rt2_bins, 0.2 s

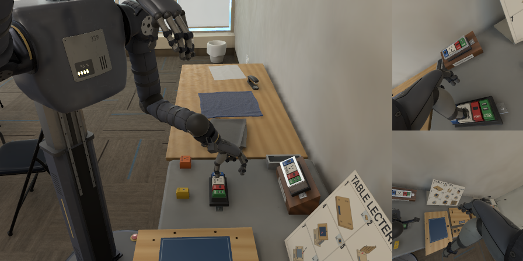R 370 47 1311, 0 0 -100, 100 0 0, 96, tips 15 -12 123, 21 106 124, 4 106 125, -13 107 122, -28 104 102. L 400 273 832, 0 0 -100, -62 -78 0, 70, tips 15 -5 125, 24 -89 126, 6 -89 126, -9 -40 66, -21 -39 60. Base. Camera 869 -493 1517, -54 68 -50, 79 61 -2

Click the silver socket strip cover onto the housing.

0 128 128 128 128 128 128 0 128 128 128 128 128 128 128 128 128 128 128 128 128 128 128 129 163 128 127 128 179 68 128 128 128 128 128 128 128 128 128 128 128 128 128 128 128 128 128 128
